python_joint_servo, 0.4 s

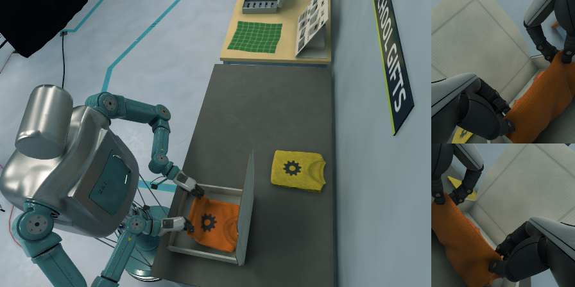R joints 43 38 -83 125 -14 -72 77, 420 -69 107, 35 10 -93, 89 26 37, 1, tips 19 36 125, 23 54 127, 4 51 126. L joints 27 35 -65 126 -16 -68 63, 421 76 108, 36 -10 -93, -89 24 -38, 4, tips 13 -35 125, 21 -54 126, 3 -53 127. Torso joints 363. Base. Camera 755 -371 1230, -23 53 -82, 97 22 -13
right.servo_j([0.757, 0.669, -1.448, 2.183, -0.239, -1.248, 1.340])
right.gripper.move(0.001)
right.move_thumb(0.019, 0.036, 0.125)
right.move_index(0.023, 0.054, 0.127)
right.move_middle(0.004, 0.051, 0.126)
left.servo_j([0.470, 0.618, -1.136, 2.191, -0.277, -1.192, 1.098])
left.gripper.move(0.004)
left.move_thumb(0.013, -0.035, 0.125)
left.move_index(0.021, -0.054, 0.126)
left.move_middle(0.003, -0.053, 0.127)
torso.move(0.363)
base.move(0.000, 0.000, 0.000)

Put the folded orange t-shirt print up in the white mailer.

right.servo_j([0.766, 0.664, -1.472, 2.222, -0.179, -1.314, 1.328])
right.gripper.move(0.000)
right.move_thumb(0.017, 0.058, 0.117)
right.move_index(0.020, 0.038, 0.120)
right.move_middle(0.005, 0.044, 0.122)
left.servo_j([0.466, 0.622, -1.148, 2.233, -0.215, -1.264, 1.078])
left.gripper.move(0.000)
left.move_thumb(0.017, -0.056, 0.117)
left.move_index(0.020, -0.041, 0.120)
left.move_middle(0.004, -0.044, 0.122)
